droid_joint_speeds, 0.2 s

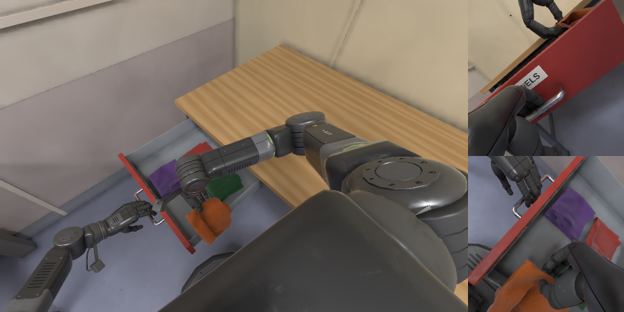R joints 50 34 -84 113 44 -84 68, 304 -82 782, -46 -9 -88, 87 17 -47, 0, tips 16 45 121, 21 60 125, 4 60 124, -13 56 122, -28 57 109. L joints 29 27 -54 57 119 -51 -104, 424 93 672, 6 -42 -91, -13 90 -42, 56, tips 15 -11 124, 21 -82 126, 4 -82 125, -13 -83 122, -28 -85 109. Torso joints 333. Base. Head -34 54. Camera 59 -41 1414, 47 -33 -82, -56 -83 1

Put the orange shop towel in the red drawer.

[0.01, -0.12, 0.00, -0.39, 0.02, 0.19, -0.19, 1.00, 0.000, 0.000, 0.000, 0.000, 0.000, 0.000, 0.000, 0.000, 0.000, 0.000, 0.000, 0.000, 0.000, 0.000, 0.000, 0.00, -0.01, 0.00, -0.02, 0.00, 0.00, -0.01, 0.41, 0.000, 0.000, 0.000, 0.000, 0.000, 0.000, 0.000, 0.000, 0.000, 0.000, 0.000, 0.000, 0.000, 0.000, 0.000, 0.002, 0.000, 0.000, 0.00, 0.00, 0.00]
